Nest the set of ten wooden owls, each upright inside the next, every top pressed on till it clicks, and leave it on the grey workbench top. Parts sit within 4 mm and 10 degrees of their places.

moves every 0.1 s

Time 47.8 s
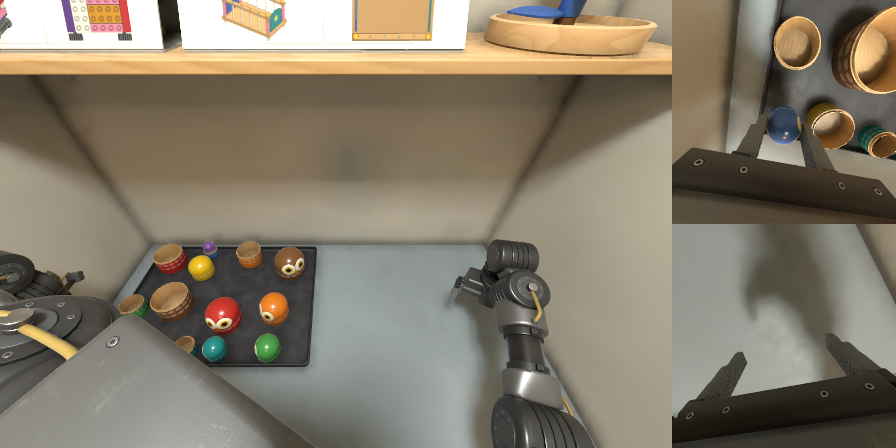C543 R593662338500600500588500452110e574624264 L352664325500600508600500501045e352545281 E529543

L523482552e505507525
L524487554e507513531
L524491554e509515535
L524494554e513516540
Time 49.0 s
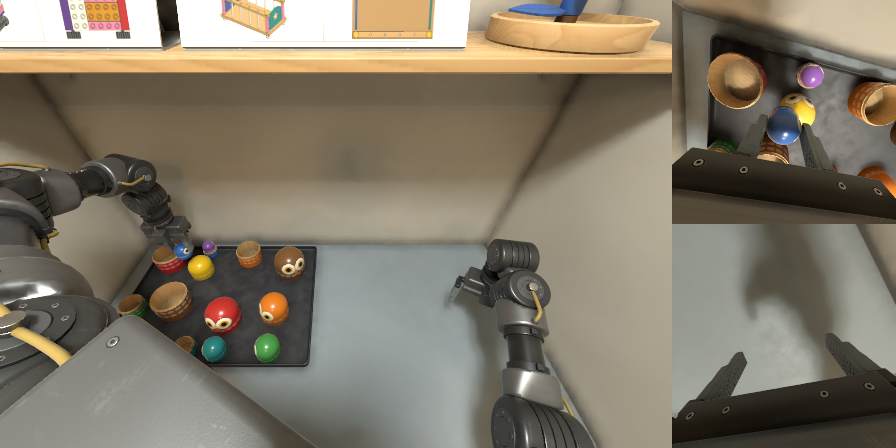C543 R593662337500600500588500452110e574624264 L380656388501600507600499501045e376563327 E529543

L521504547
L515510535
L509512521
L503510509
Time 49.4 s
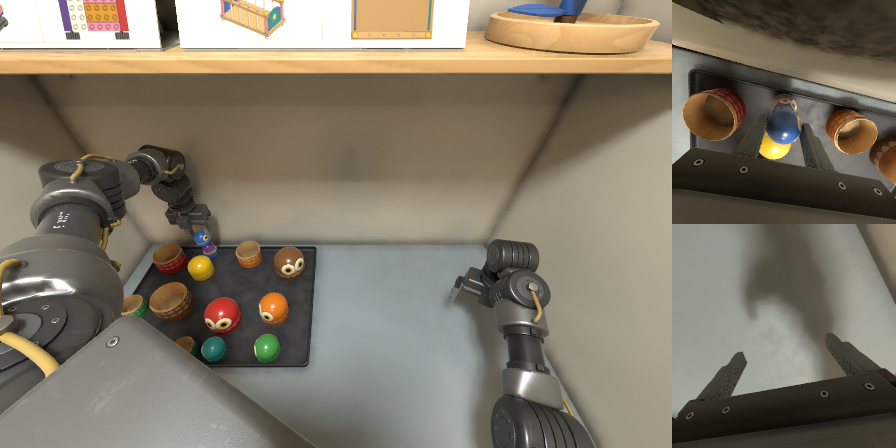C543 R593662337500600500588500452110e574624264 L387659403500600507600500501045e393568341 E529543

hold
hold
hold
L500501500
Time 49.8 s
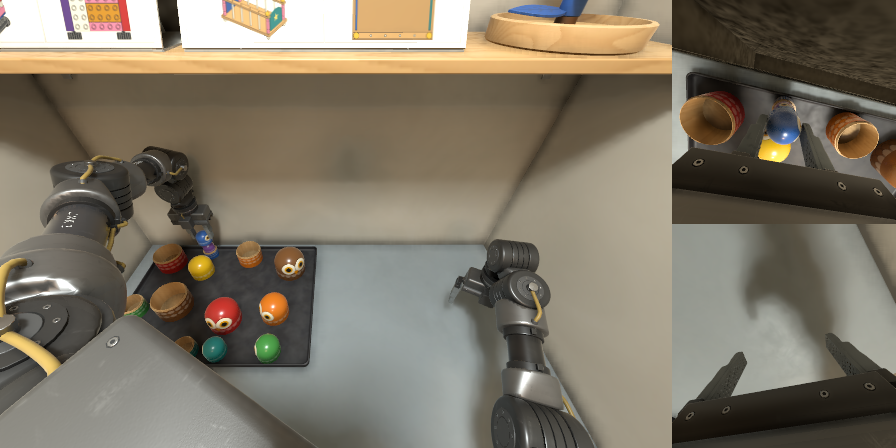C543 R593662337500600500588500452110e574624264 L387660404500600508600500501045e394569342 E529543

hold
hold
L500509500
L501518500
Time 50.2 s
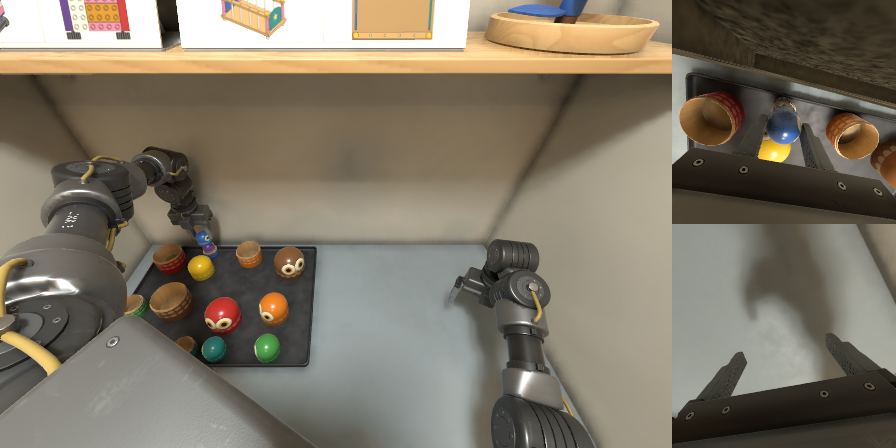C543 R593662337500600500588500452110e574624264 L387661404500600508600500501045e395569342 E529543

L501523501
L501522501
L500518500
L500515499
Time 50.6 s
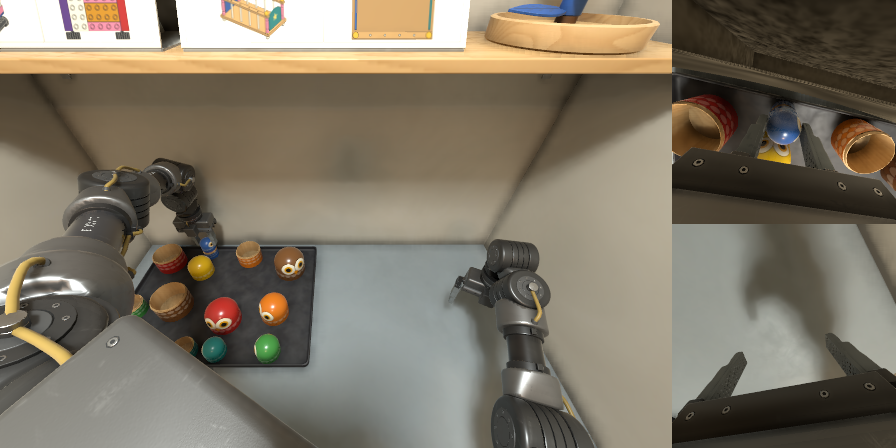C543 R593662337500600500588500452110e574624264 L387669404500600507600500501045e399575343 E529543

L500514500
L500515500
L500514500
hold
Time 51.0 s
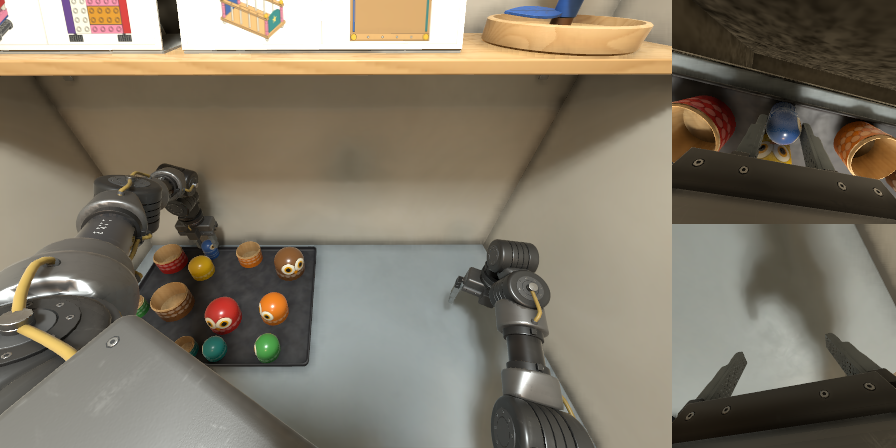C543 R592662338500600500588500452110e573624265 L386672405500600508600500501046e402578346 E529543

hold
hold
L500509499
hold
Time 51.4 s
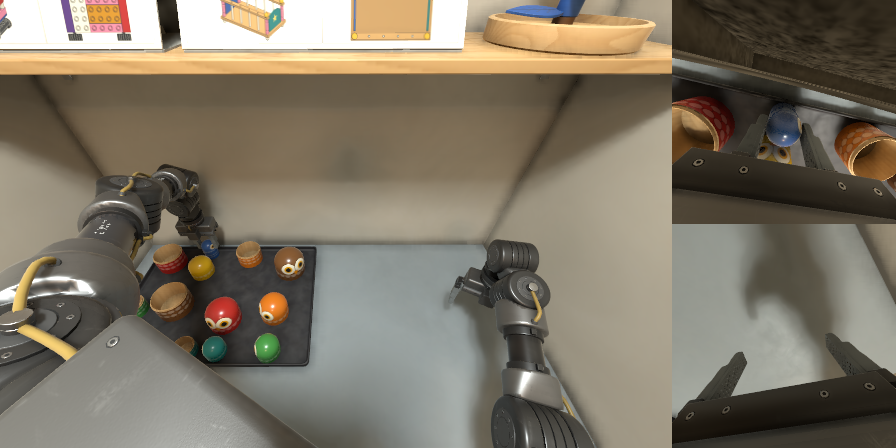C543 R592662338500600500588500452110e574624265 L387672405500600508600500501045e402578345 E529543

hold
hold
L500493499
L500477499
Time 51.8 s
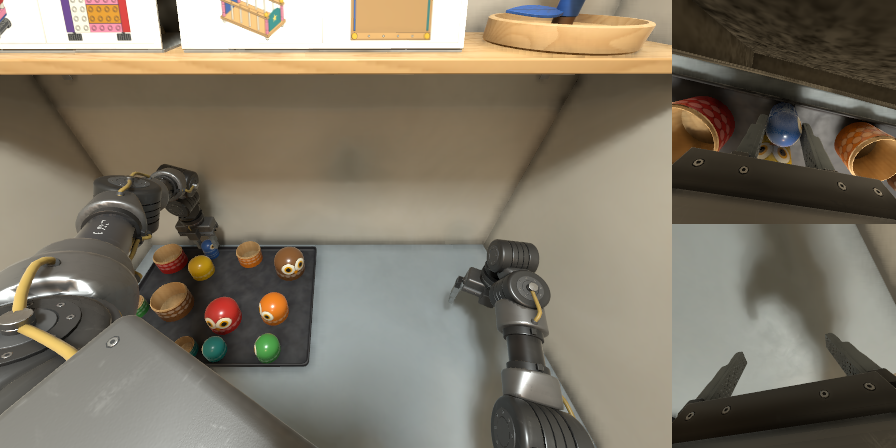C543 R592662338500600500588500452110e574624264 L387672404500600508600500501045e401577345 E529543

L500458496
L502450488
L504455472
L506468459500501500500
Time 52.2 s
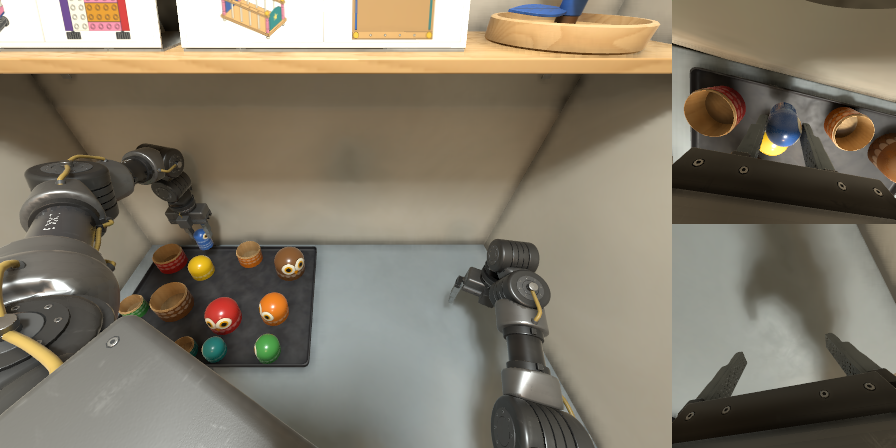C543 R593662337500600500588500452110e574624264 L388655400500600508600500501045e386566337 E529543

L507484449
L508495444499502499500
L509500442
L509501441499502499500
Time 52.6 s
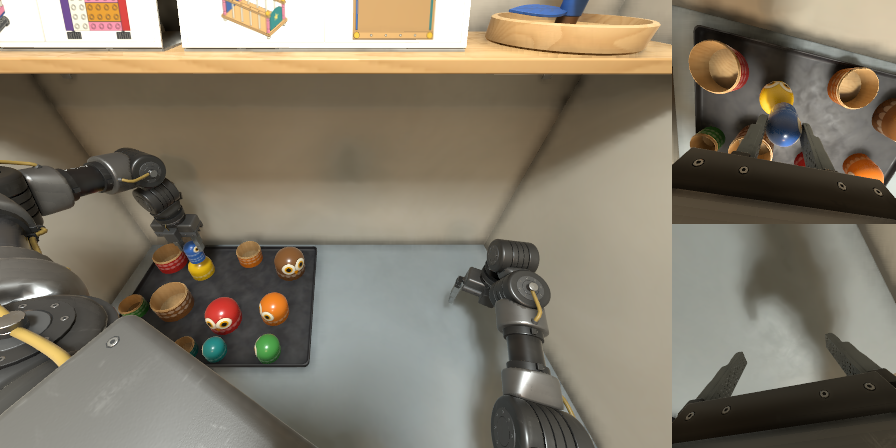C543 R593662337500600500588500452110e575624264 L391650379500600508600501499045e370560321 E529543

L509501440
L509502440499502499500
L509503440499502499500e480488467
L509504441e483491468
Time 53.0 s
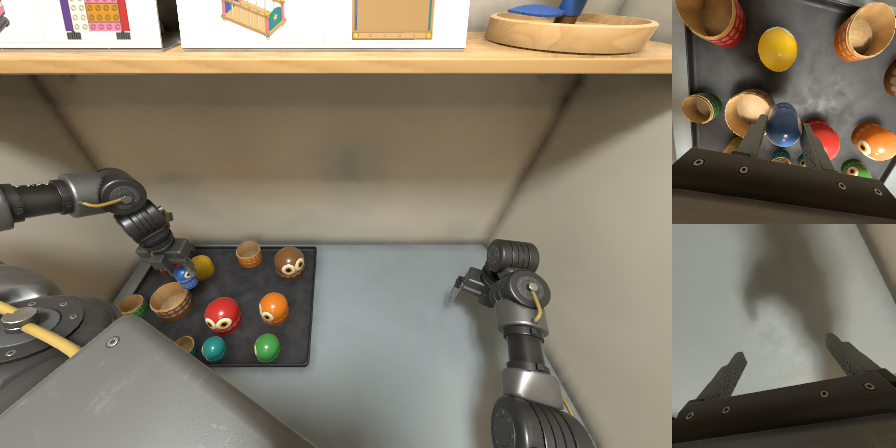C543 R593662337500600500588500452110e574624264 L394650356500600508600500497045e361553307 E529543

L509505441500502500500e485492469
L509506442
L509508442499502499500
L509511444499501499500
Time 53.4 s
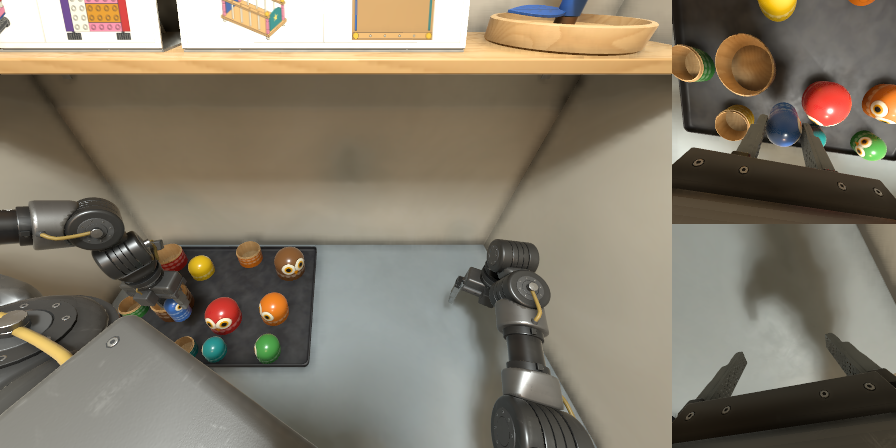C543 R593662337500600500588500452110e574624264 L398652332500600508600500494045e356550296 E529543

L507515456
L504519470
L502515485
L501509495
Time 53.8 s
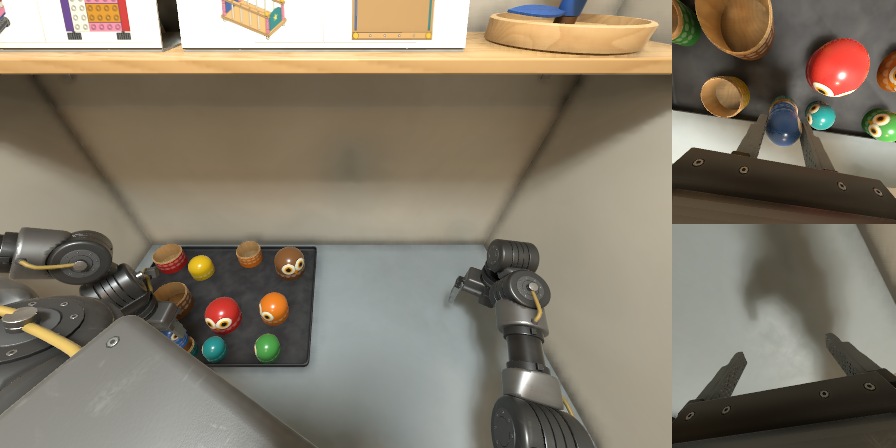C543 R593662337500600500588500452110e574624264 L400658319501600508600500494045e356549294 E529543

hold
L500502500500501500500
hold
hold
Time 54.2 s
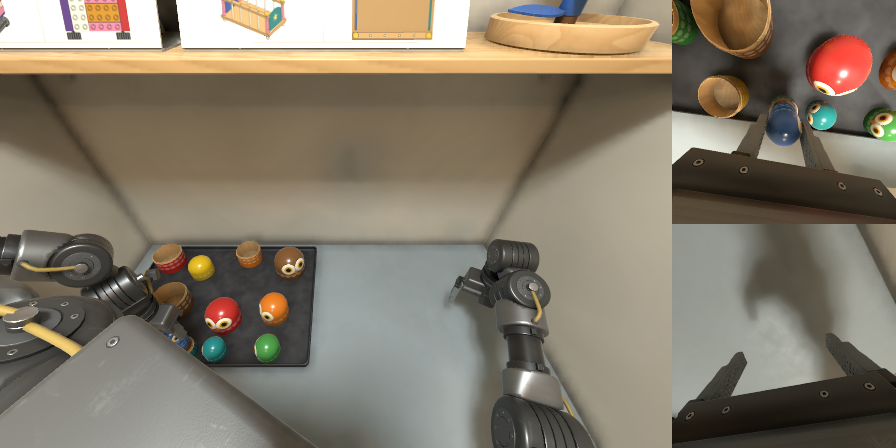C543 R593662337500600500588500452110e574624264 L400659319501600508600500493045e356550294 E529543

hold
L501506500
L501513499500501500500
L500525499500507500500
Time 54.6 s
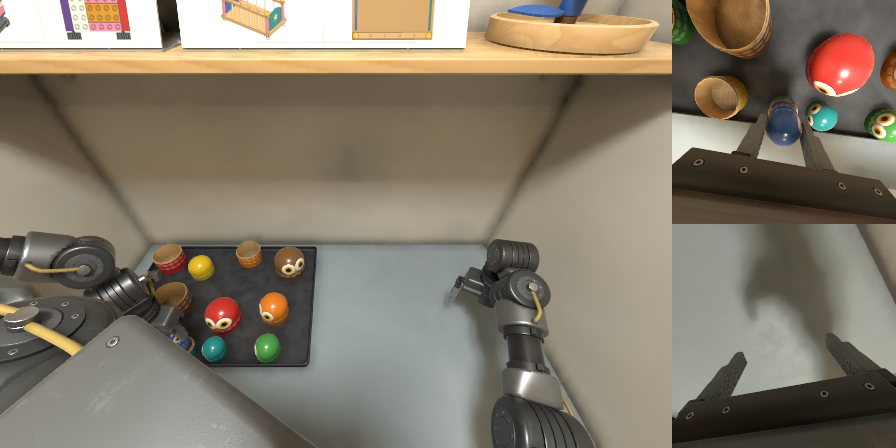C543 R593662337500600500588500452110e574624264 L400661319501600508600500493045e356550296 E529543

L500533500500515500500
L500527500500520500500
L500515500500519500500
L501505500500512500500
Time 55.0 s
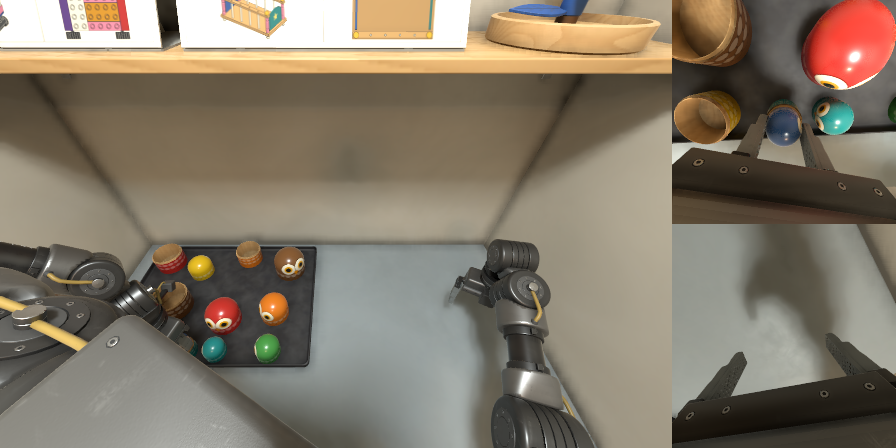C543 R593662337500600500588500452110e574624264 L400671319502600507595500470045e359554301 E529543

hold
L500501499500501500500
hold
hold
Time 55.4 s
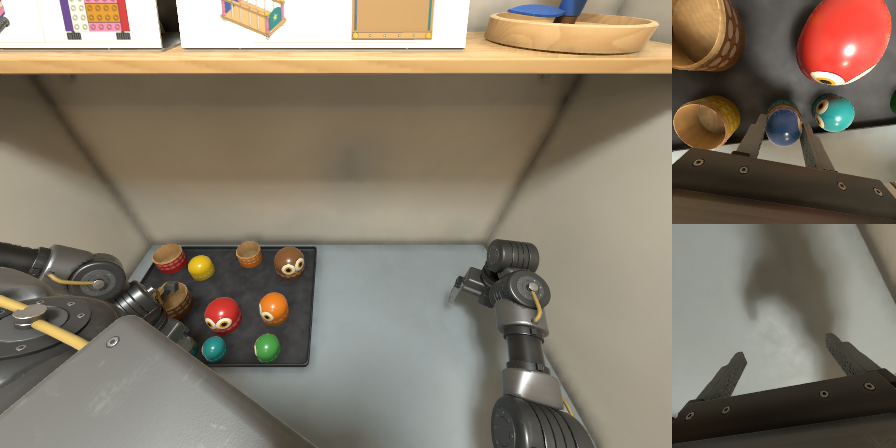C543 R593662337500600500588500452110e574624264 L400671319503600507594500466045e358554302 E529543

L500501500500500500510
L500501500500500500506
hold
hold
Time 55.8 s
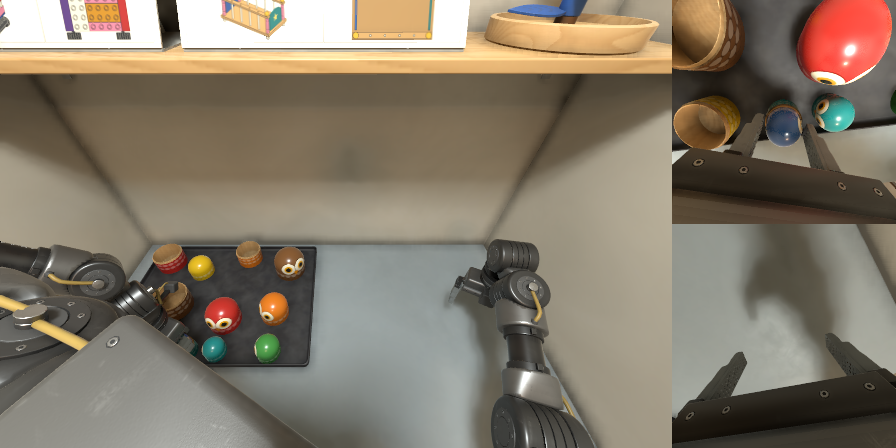C543 R593662337500600500588500452110e574624264 L400671319503600507594500466053e358554302 E529543

hold
hold
L500500500
L500491500
L501480500500500500515e493493483
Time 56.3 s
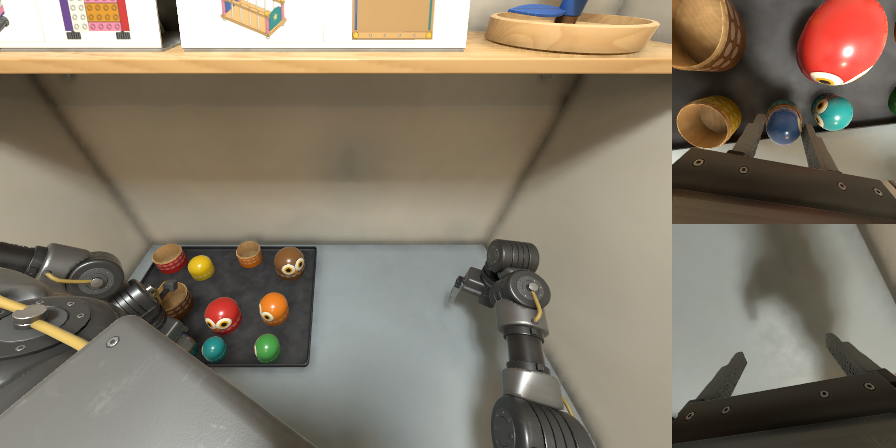C543 R593662337500600500588500452110e574624264 L400669319503600507594500466051e358553301 E529543

L512474499499501501500
L527476499497503501500
L540488499496505502500
L546502500495506502500
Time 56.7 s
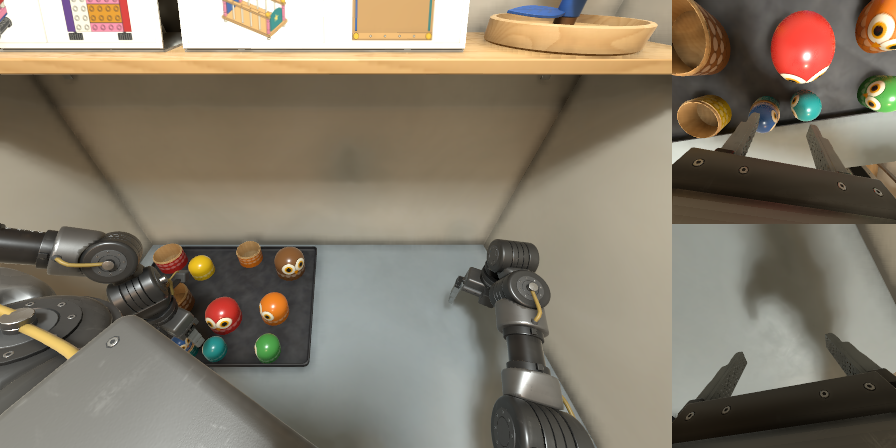C543 R593662338500600500588500452110e574624264 L411661319502600503592500462066e359555304 E529543

L537515500496504502500
L522523500497502501500
L508519499
L502511498
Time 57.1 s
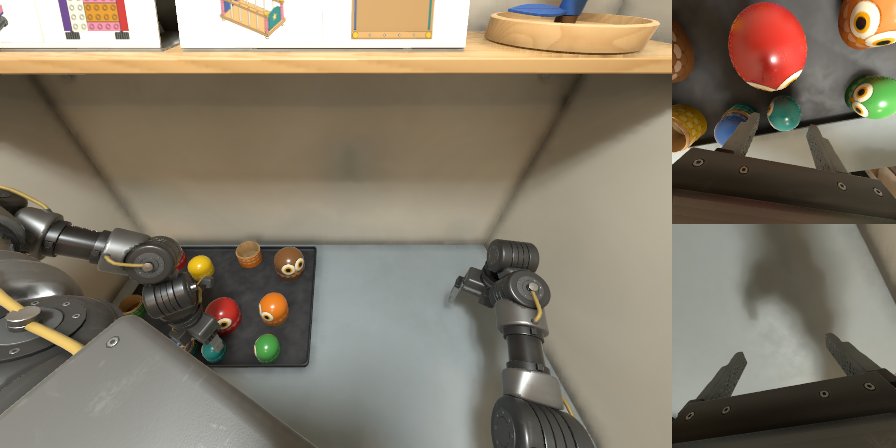C543 R593662337500600500588500452110e574624264 L419668318500600500591500459066e368563317 E529543

hold
L501502500
L501501501
hold
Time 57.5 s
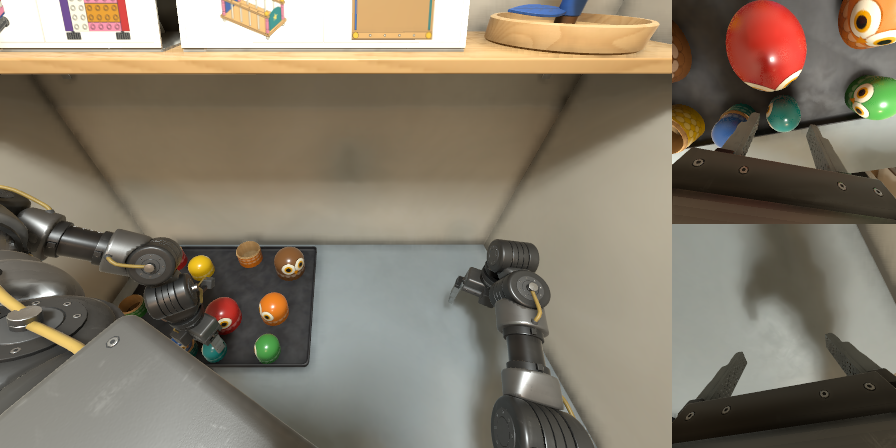C543 R593662337500600500588500452110e574624264 L419669318500600500591500459066e368563318 E529543

hold
L500516500
L501530500
L501530500
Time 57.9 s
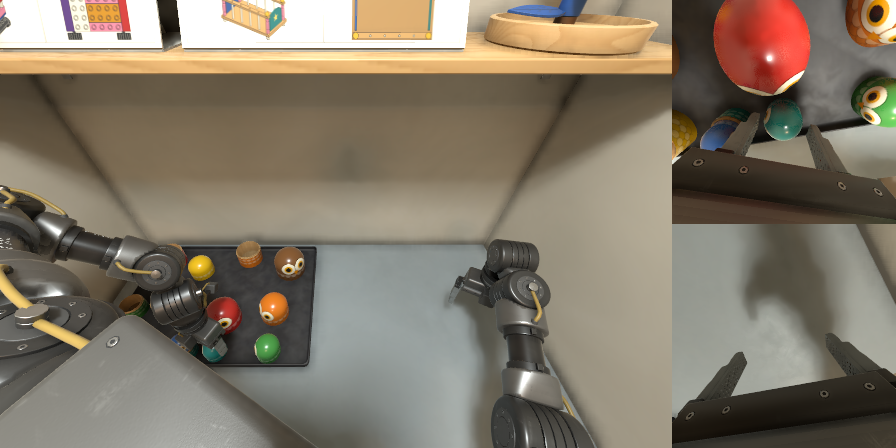C543 R593662338500600500588500452110e574624264 L419676319500600500591500459066e370566320 E529543

L500518501
L500507500
hold
hold
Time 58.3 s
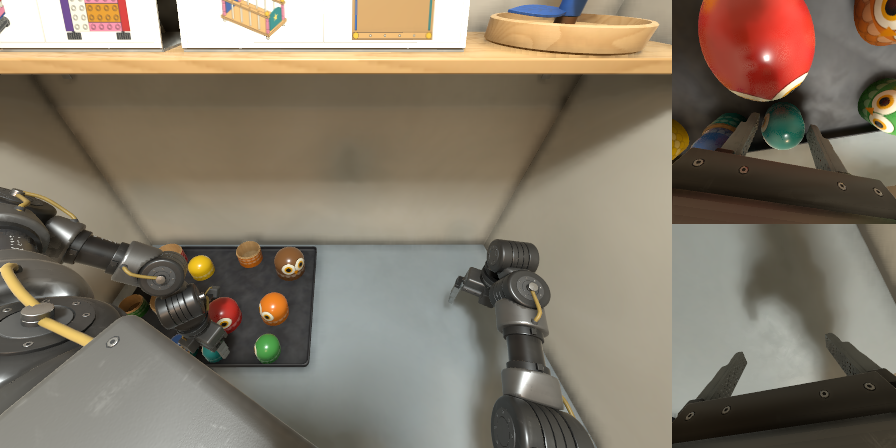C543 R593662338500600500588500452110e574624264 L420679319500600500591500459066e371568321 E529543

L500501500500500500460
L500501500500500500460
L500501500500500500460
L500500500500500500460
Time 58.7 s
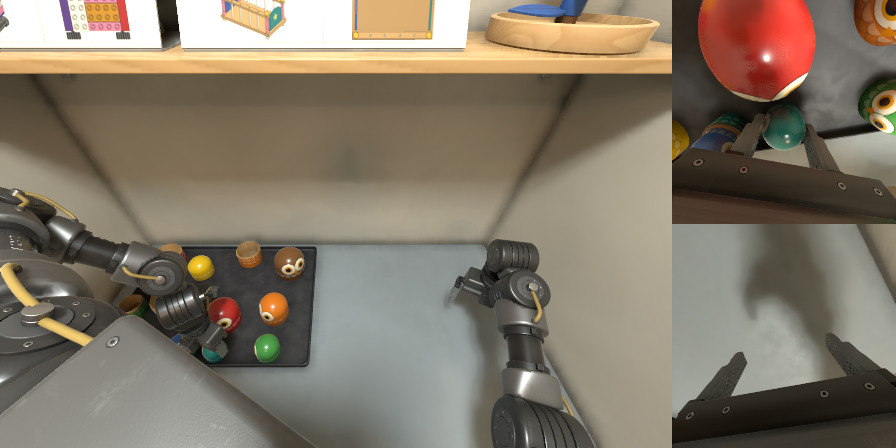C543 R593662337500600500588500452110e574624264 L419679319500600500591500459054e371568321 E529543

L500499500500500500490
L500490500500500500490
L499479500500501500490
L497465500
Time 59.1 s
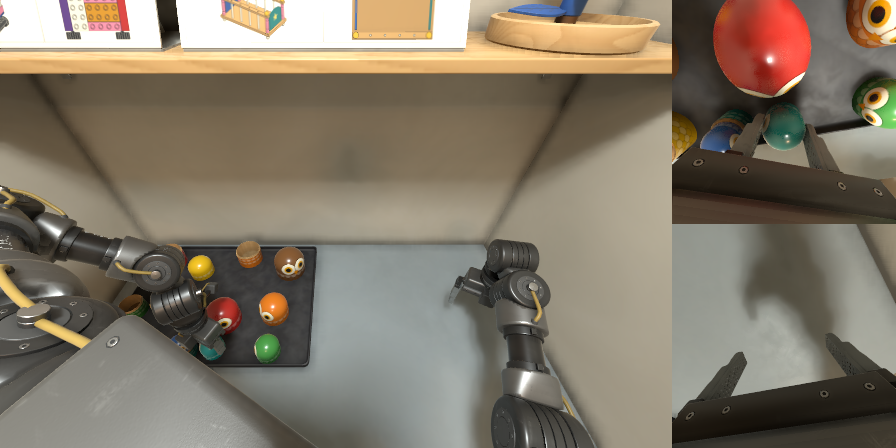C543 R593662337500600500588500452110e574624264 L419673319501600500591499458054e370566320 E529543

L493457499500501500500
L486453499500503500500
L478458500500505501500
L468472500500508501500
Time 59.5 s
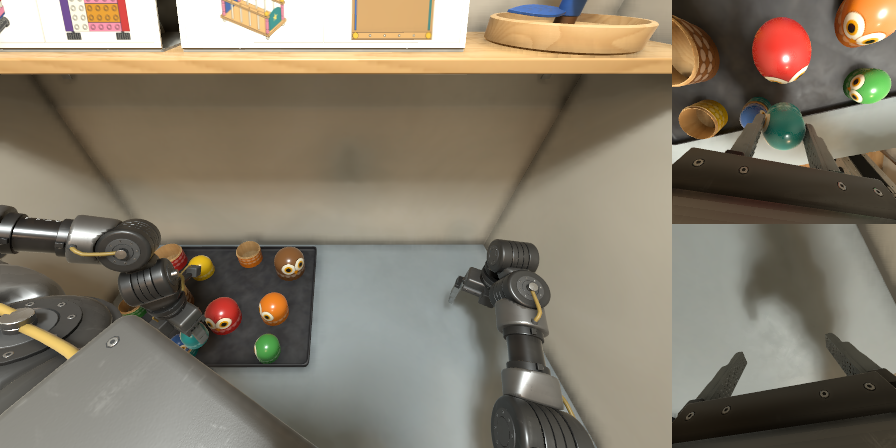C543 R593662337500600500588500452110e574624264 L413655319500600500589500454054e362556309 E529543

L461488499500510500500e479482456
L465503499500509500500e485489465
L475511500e492496480
L488511501500502500500
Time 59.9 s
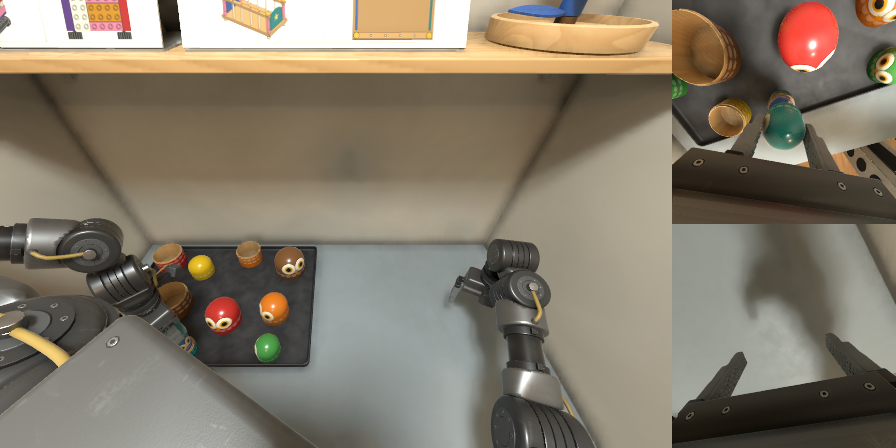C543 R593662338500600500588500452110e575624264 L401656319500600500584500446054e356552296 E529543

L496507501
hold
hold
hold
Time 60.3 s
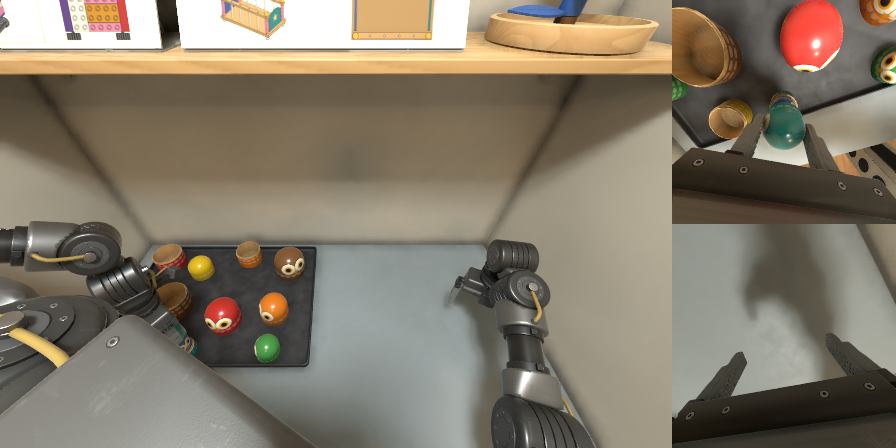C543 R593662337500600500588500452110e574624264 L400657319500600500584500445054e356552295 E529543

hold
hold
L500514499
L500525499
L500529500
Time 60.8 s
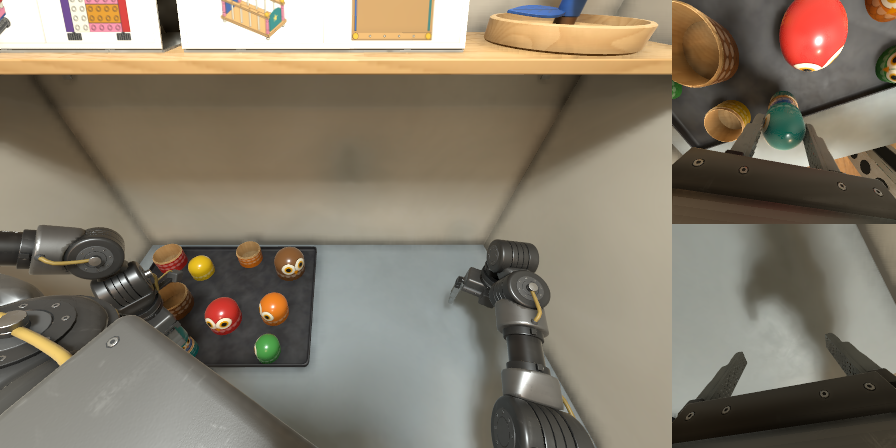C543 R593662338500600500588500452110e574624264 L400662318500600500584500445054e357553298 E529543

L500524501
L500519500
L500514499
L500514499
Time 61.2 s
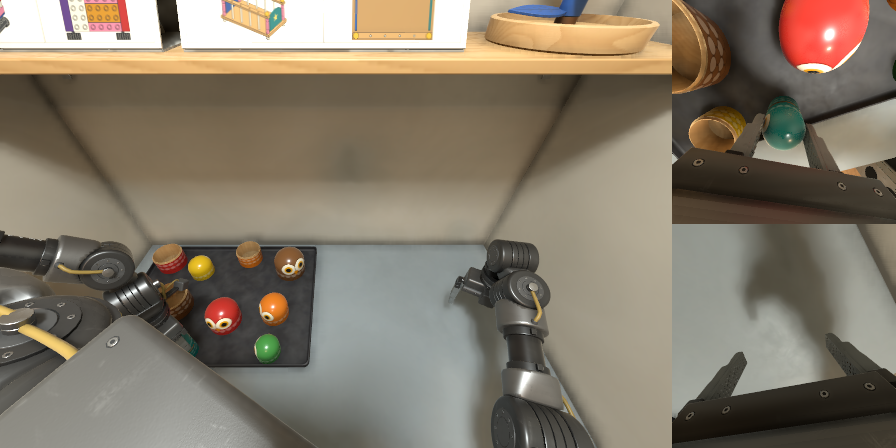C543 R593662337500600500588500452110e574624264 L400670318500600500584500445054e359555303 E529543

L500515500
L500513500
L500511500
hold
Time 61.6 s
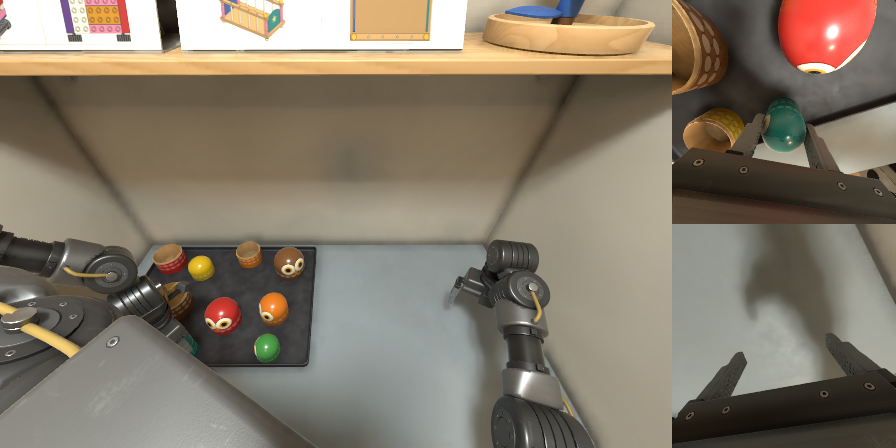C543 R592662338500600500588500452110e574624264 L400672319500600500584500445054e359556305 E529543

hold
hold
L498493501
L495477502
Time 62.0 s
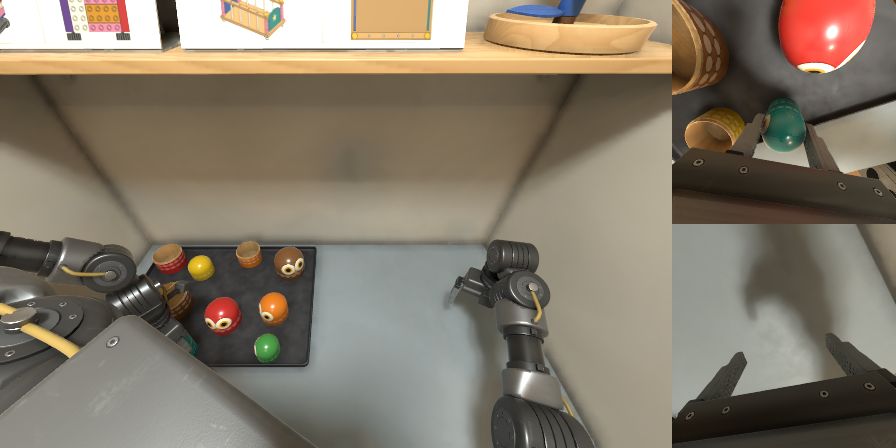C543 R593662337500600500588500452110e574624264 L400670319500600500584500445054e359556304 E529543

L486462509
L475457514e486484462
L463462521
L455473526
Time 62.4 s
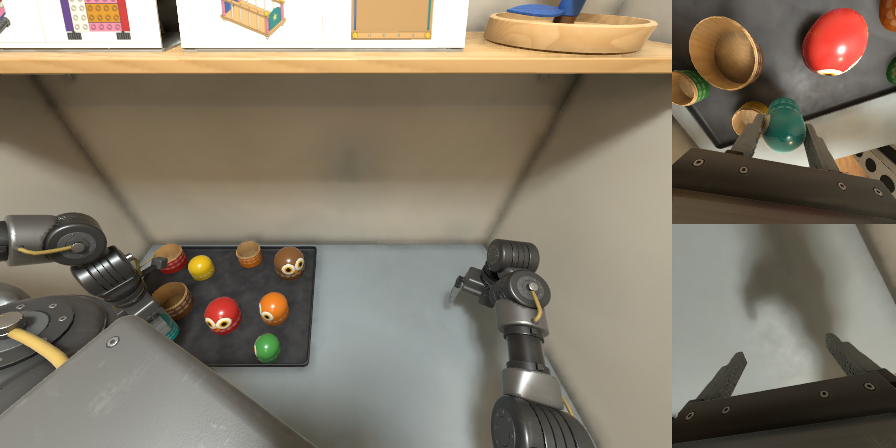C543 R593662338500600500588500452110e574624265 L389654325501600500584499445054e354550291 E529543

L450485530
L448493532
L448498531e501501504
L448500530e502504509
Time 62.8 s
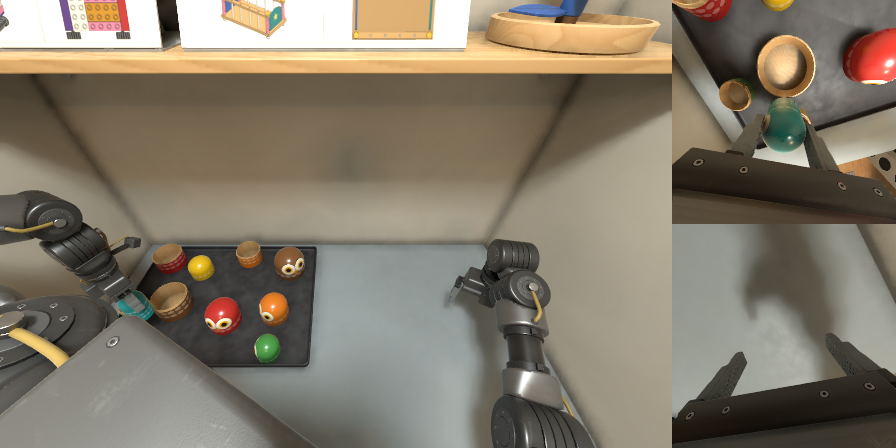C543 R593662337500600500588500452110e574624264 L368651337501600499584499445054e354548288 E529543

L449501530e503506513
L451504530
L462512523
L475519515
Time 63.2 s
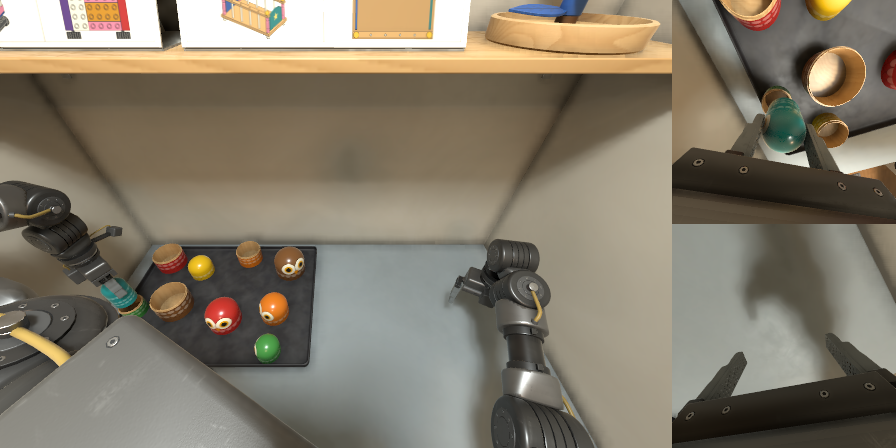C543 R593662337500600500588500452110e574624264 L351654347501600500584499445054e356550295 E529543

L488516507
L496508502
hold
hold
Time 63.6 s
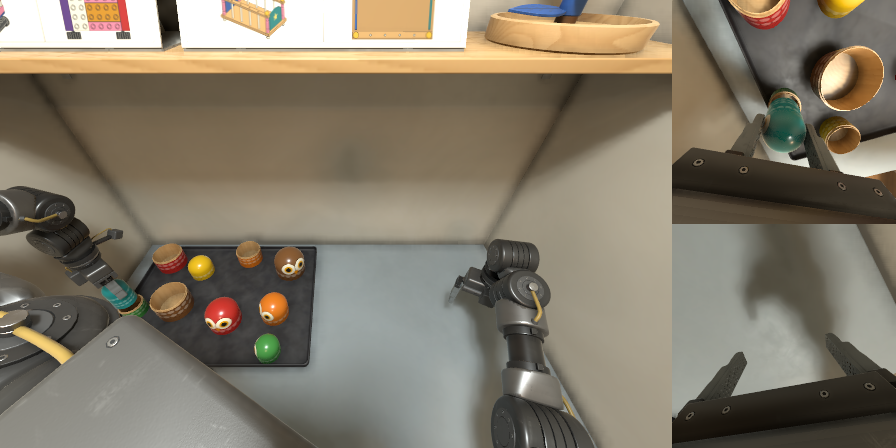C543 R593662337500600500588500452110e574624264 L349657349500600500584500445054e357552299 E529543

hold
hold
hold
L501506500
L502514500500502500500
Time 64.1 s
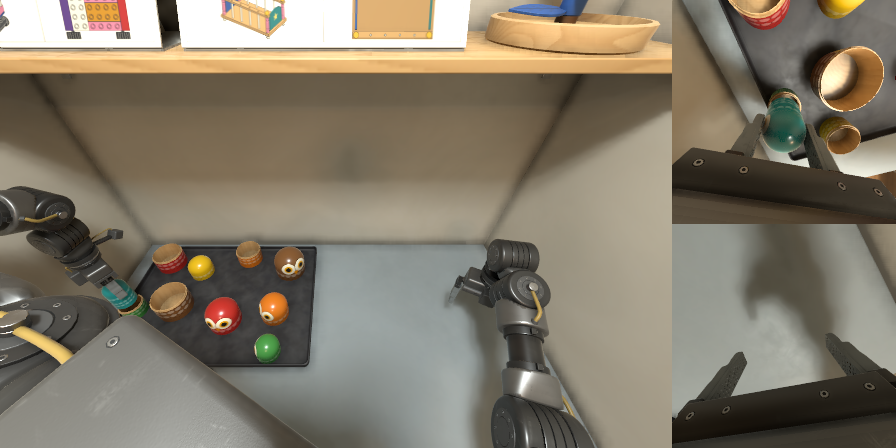C543 R593662337500600500588500452110e574624264 L349657349500600500584500445054e357552299 E529543

L502528500500508500500
L501538500500515500500
L500531500500519500500
L500517500501519501500
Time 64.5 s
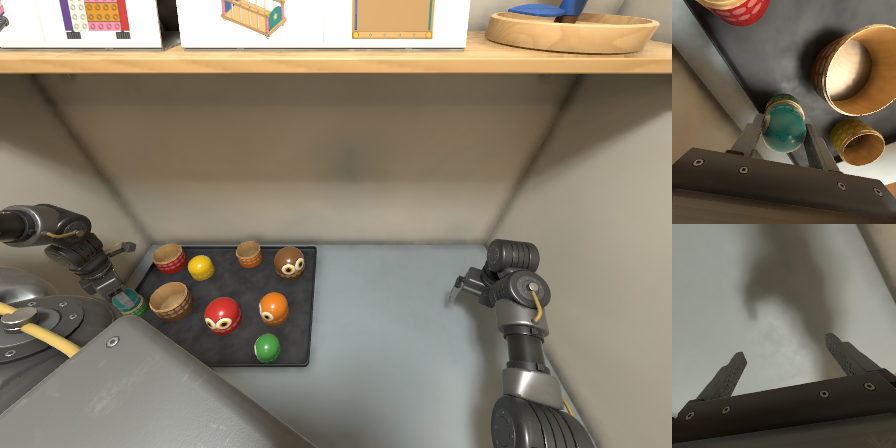C543 R593662337500600500588500452110e574624264 L350669349501600500573499432054e360556305 E529543

L501505499501513500500
hold
hold
hold
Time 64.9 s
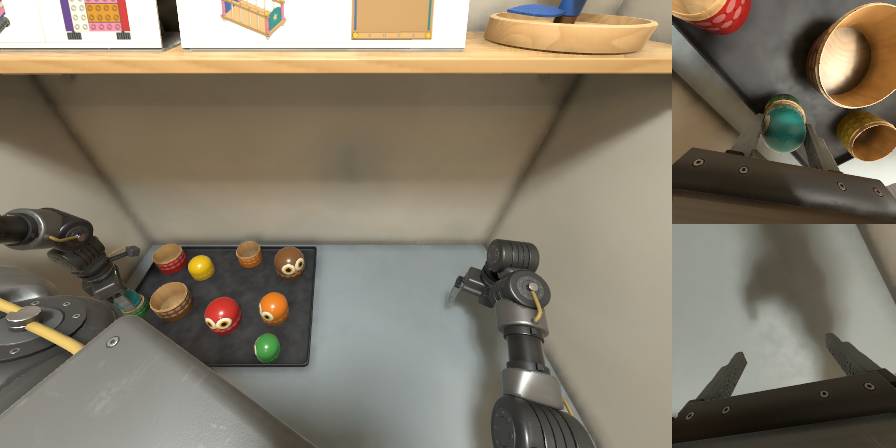C543 R593662338500600500588500452110e574624264 L350670349500600500565500424054e360556306 E529543

L500502501500500500510
L500502500500500500507
hold
hold
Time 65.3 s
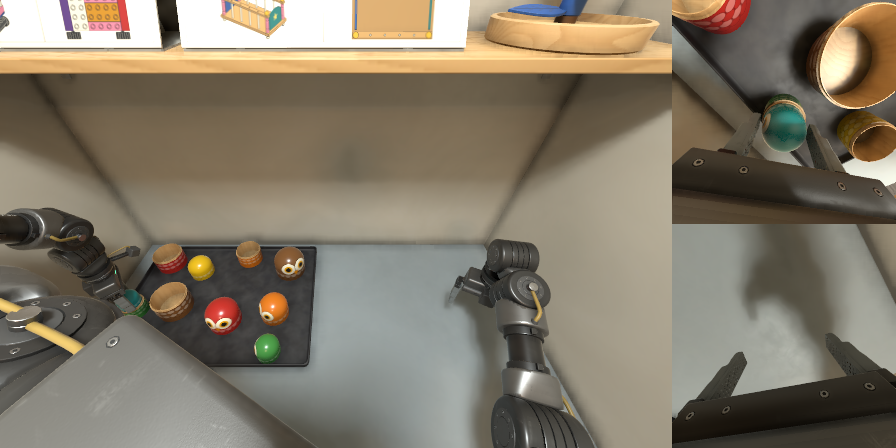C543 R593662337500600500588500452110e574624264 L350670349501600500565500424060e360556306 E529543

L500497500
L500482500
L503467499500500500514
L517466495
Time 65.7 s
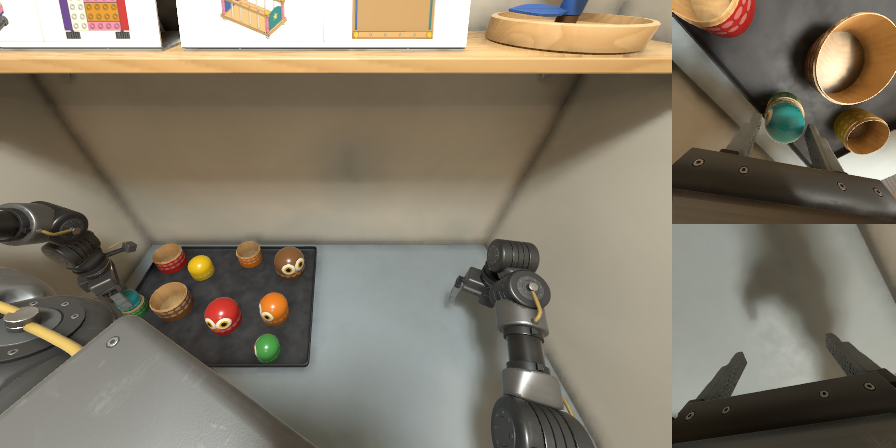C543 R593662337500600500588500452110e574624264 L350664348501600500565500424061e359553302 E529543

L535477489
L550489486e494496485
L556497484500501500500e498501493
L557501484e500503499
